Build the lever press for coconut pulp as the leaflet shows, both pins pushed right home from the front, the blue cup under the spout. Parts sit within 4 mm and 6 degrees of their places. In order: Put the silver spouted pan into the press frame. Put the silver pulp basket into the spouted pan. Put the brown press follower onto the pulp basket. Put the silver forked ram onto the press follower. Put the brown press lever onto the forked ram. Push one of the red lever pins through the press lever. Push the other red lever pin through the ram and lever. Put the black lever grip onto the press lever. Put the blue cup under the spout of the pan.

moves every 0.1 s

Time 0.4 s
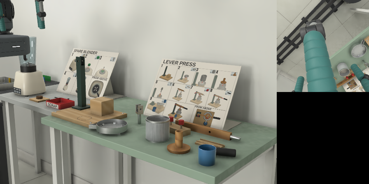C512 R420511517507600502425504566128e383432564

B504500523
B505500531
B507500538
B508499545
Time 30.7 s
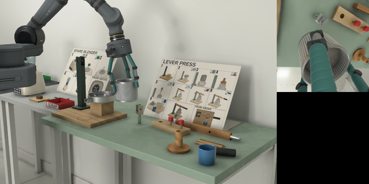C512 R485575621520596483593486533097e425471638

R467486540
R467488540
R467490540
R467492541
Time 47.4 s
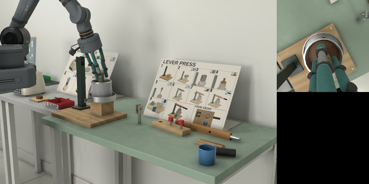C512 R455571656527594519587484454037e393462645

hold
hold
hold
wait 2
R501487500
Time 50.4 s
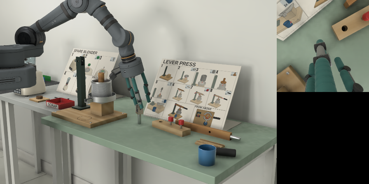C512 R502597632527596513580485442053e439488632

R500514500
R500513500
R499508500
hold
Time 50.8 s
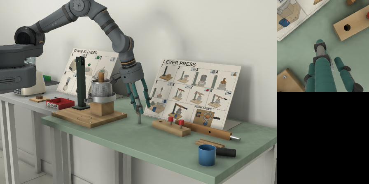C512 R502602632527596513580485442053e440492632

hold
hold
R500500500500500500473
hold
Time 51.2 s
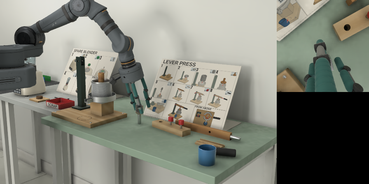C512 R502602632527596513580485442052e440492632

hold
hold
hold
hold
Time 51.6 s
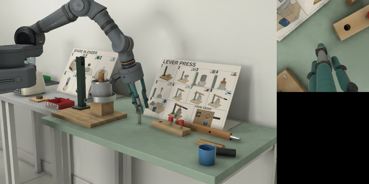C512 R502602632527596513580485442036e440492632

hold
hold
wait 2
R500488500
R500474500500502500500
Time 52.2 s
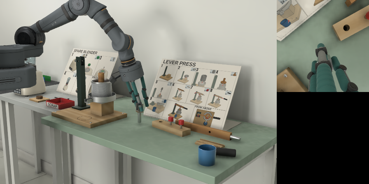C512 R502598632527595512580485442036e439490632

R499462501500507500500
R497458502500512500500
R495458503500515500500
R493461504500517500500
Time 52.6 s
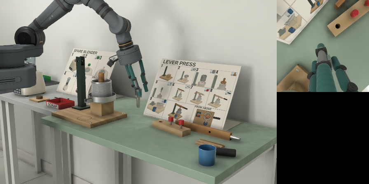C512 R501581633530595507568484428036e432479635

R491463505500517500500
R489464506500517501500
R487465507500518501500
R484467509500518500500
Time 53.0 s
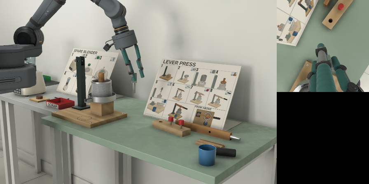C512 R495565635530595499547485413036e422470640

R480469511500518500500
R477471511500518500500
R475474513500518500500
R473477514500518501500
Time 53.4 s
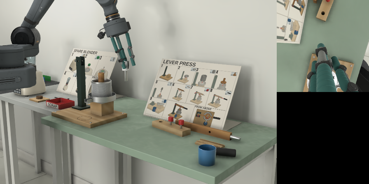C512 R485553640530595492522485404036e409464646

R471480516501518501500
R470483517501518501500
R468484517500518501500
R467485517500517501500
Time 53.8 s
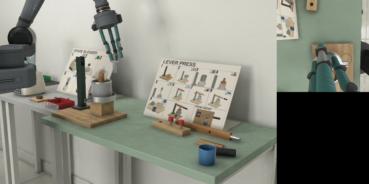C512 R472546647526595485495486401036e398460651

R465488518500516500500
R465491519500514500500
R471500516500509501500
R481508511500504501500
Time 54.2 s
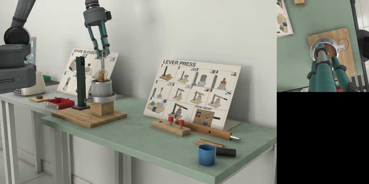C512 R458544654523595481479486403036e387458653

R492508505
hold
hold
hold
R499500500
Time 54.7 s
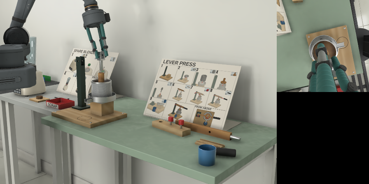C512 R457545654523595481478486403036e386458654

R499502500
R499504499500500501500
R500504499
R500504500
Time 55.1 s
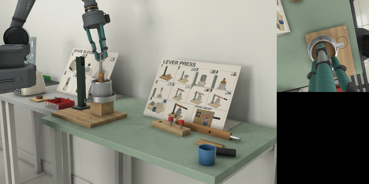C512 R457547654522596481478486403036e387458654

R500503500
R499503500
R500504500
R500504500
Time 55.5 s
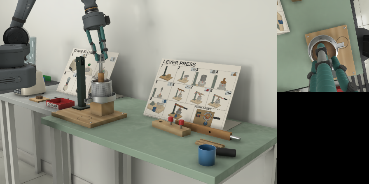C512 R457548654522596481478486403036e387459654

R500504500
R499504500
R499505500
R500505501
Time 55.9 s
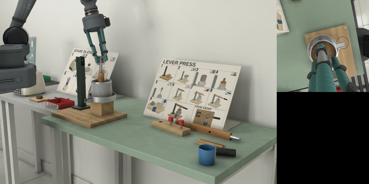C512 R457551654522596481478486403036e387459654

R500505501
R500505500
R500505500
R500505500
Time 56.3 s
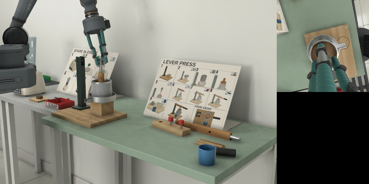C512 R457553654522596481478486403036e388460655

R500505500
R500505500
R500505500
R500504500
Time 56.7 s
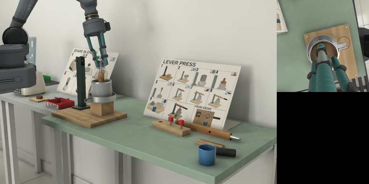C512 R457555654522596481478485403036e389460655

R500500500
hold
hold
hold
hold
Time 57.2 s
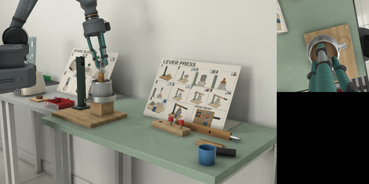C512 R457555654522596481478486403036e389460655

hold
R500500500500500500514
hold
hold
hold
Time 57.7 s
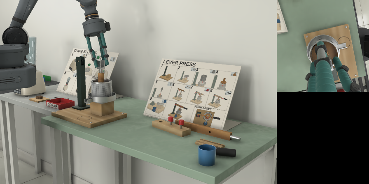C512 R457555654522596481478486403049e389460655

hold
hold
R500488501
R500476499
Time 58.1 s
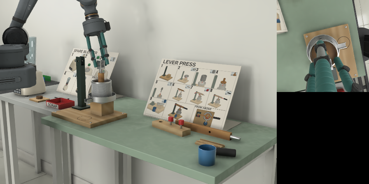C512 R457554654522596481478486403050e388460655

R502469492500499500500
R505470482501498499500
R510483469502495499500
R513497459503493498500
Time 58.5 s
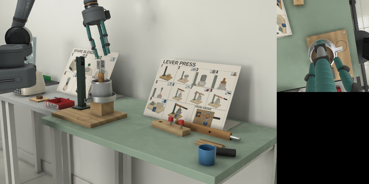C512 R459542647524596483482487402050e385457651

R514507455504492497500
R514510455504492497500
R513510455503492497500
R513510456502492496500
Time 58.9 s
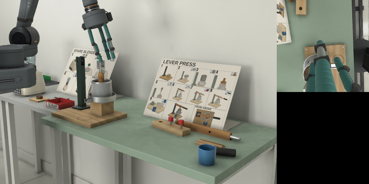C512 R466546628530595493494494400050e390456644

R513509457502493496500
R512507460502494497500
R510503467501496498500
R507501477500498499500
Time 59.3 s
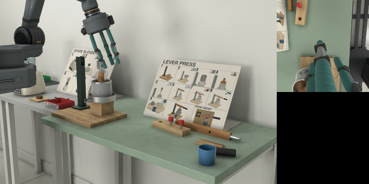C512 R471549611534594499503498400050e397458636

R503500488
hold
hold
hold
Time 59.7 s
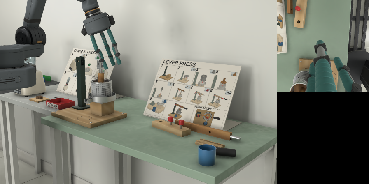C512 R472549608535594499503497400050e399458634

R499500500 B500499501
B501495506
B502490513
B503484519
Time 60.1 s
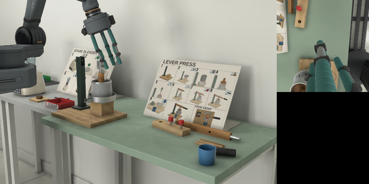C512 R473549609535594499505497400050e399458634

B505478525
B506472532
B505467538
B505462544
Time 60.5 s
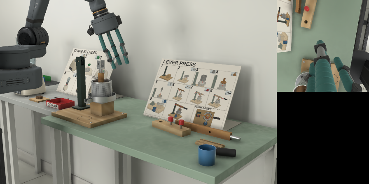C512 R481549612535594502514497401050e405458630

B506457549
B504451553
B502446557
B500441561
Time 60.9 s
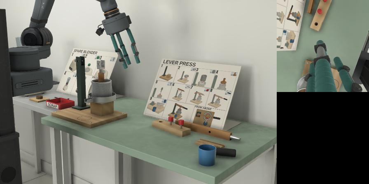C512 R491549616534594507530497405050e414458623

B497437565
B494434568
R501500500 B490432570
B486431571
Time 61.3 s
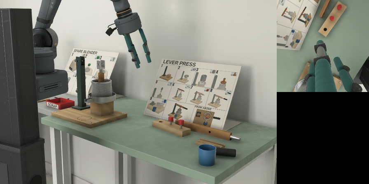C512 R503549619532594514549497413050e425458609

B482430572
B479431573
B475433573
B471436571
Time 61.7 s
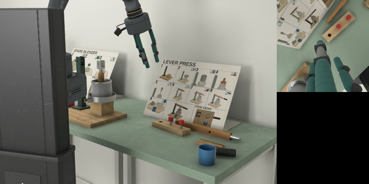C512 R510549620528594521567497426050e437458593

B469438570
B467442568
B465448565
B465453562
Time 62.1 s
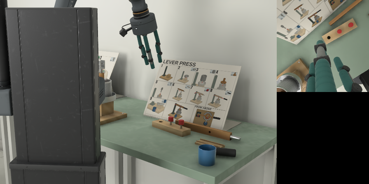C512 R513549616523594526581497441050e447458575

B466458559
B467463554
B470468549
B472473544
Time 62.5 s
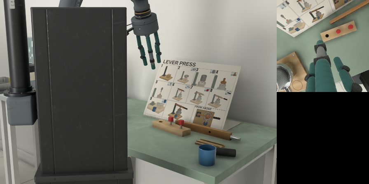C512 R512549611518594530589497455050e454458560

B475479539
B478482533
B482486527
B486490521
